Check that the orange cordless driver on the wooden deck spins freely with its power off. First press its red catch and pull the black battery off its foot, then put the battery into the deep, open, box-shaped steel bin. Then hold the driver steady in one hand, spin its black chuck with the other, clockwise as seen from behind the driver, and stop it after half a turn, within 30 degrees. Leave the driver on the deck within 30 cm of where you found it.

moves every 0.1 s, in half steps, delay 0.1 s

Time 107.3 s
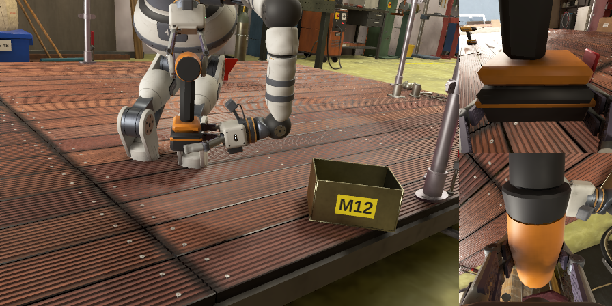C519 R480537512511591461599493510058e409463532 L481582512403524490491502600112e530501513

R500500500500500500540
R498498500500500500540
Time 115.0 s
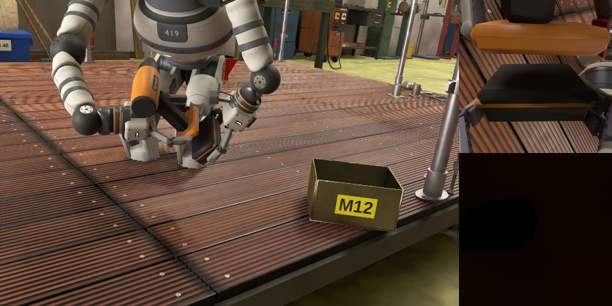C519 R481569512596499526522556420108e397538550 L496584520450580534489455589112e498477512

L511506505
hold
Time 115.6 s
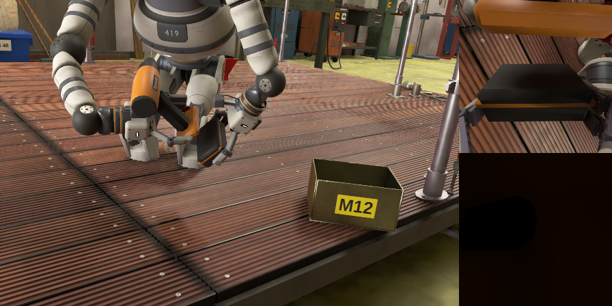C519 R481569512596498526523556420108e397538550 L500585519450579535488454588112e500478511

R482508529494484517500 L591494459501492490500e537516493
R475512543491478520500 L610490472503486480500
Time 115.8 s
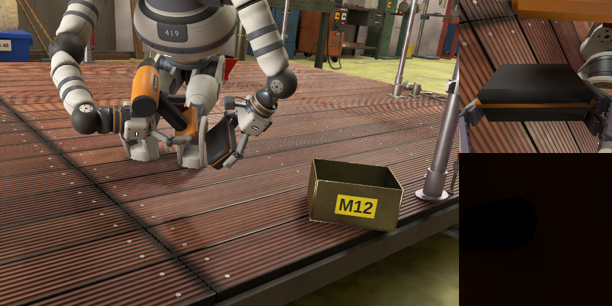C519 R479570515595503531524556421108e394538549 L510585514452581534484454587112e505481510

R468514552490474522500 L622484490504480468500
R466516553490472524500e468486498 L624482507504476462500
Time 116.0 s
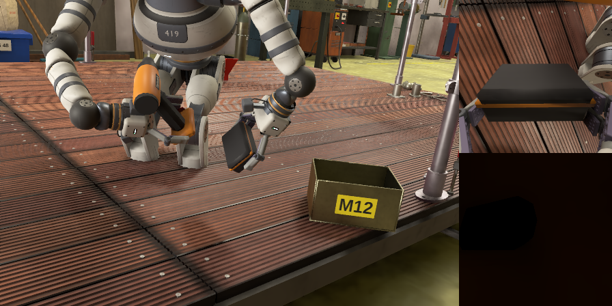C519 R476572520591511539527555421108e390536549 L523583513458585532473454585112e509480510

R468514552492472525500e474484496 L626480516504474462500
R469514548492474523500e475482492 L627480520502472461500
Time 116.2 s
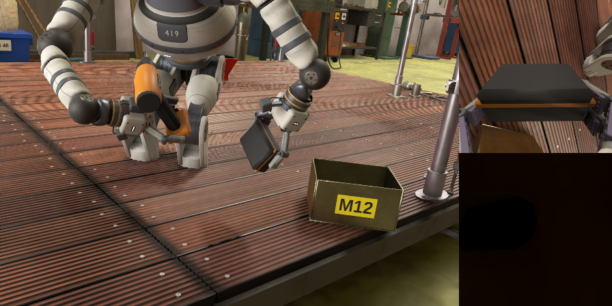C519 R472573526586520548530555422108e387535549 L536582514467590530459458581112e512479510

R470512544491476520500 L624480523502472461500
R473512541491478518500 L625480528499472463500e527500501
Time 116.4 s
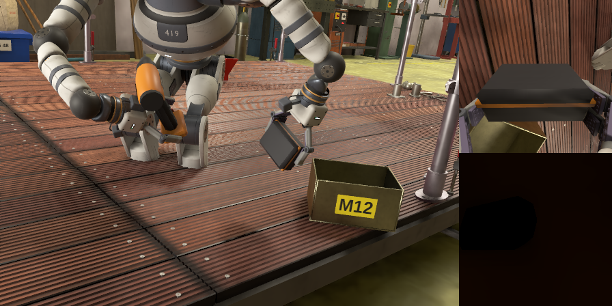C519 R470575529581525553533555423108e386534549 L546580516474593528449463577112e513479510

R476510537494480517500 L624480532497472464500e529502501
R477508533494482515500 L622480533495470464500
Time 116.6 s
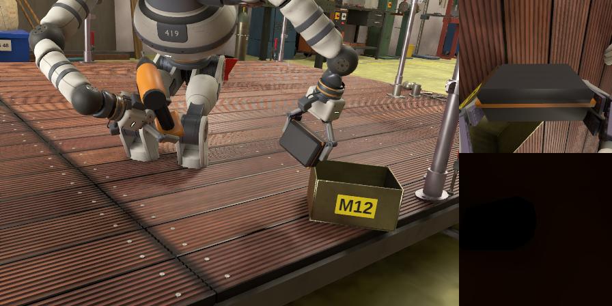C519 R468576534575532558535555424108e384533548 L559579519484595525436470571112e517479510

R480506530495484513500 L621482537494472466500
R484502521495486511500 L612490539493474469500
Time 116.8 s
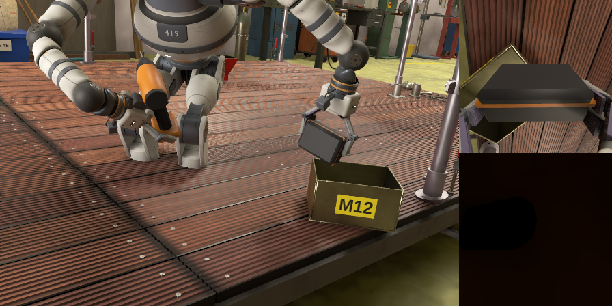C519 R465578537570536561537555425108e382532548 L572577522493597522426481564112e520479510

R490502514496490507500 L594508534494478474500
L574548527495482478500e540548506
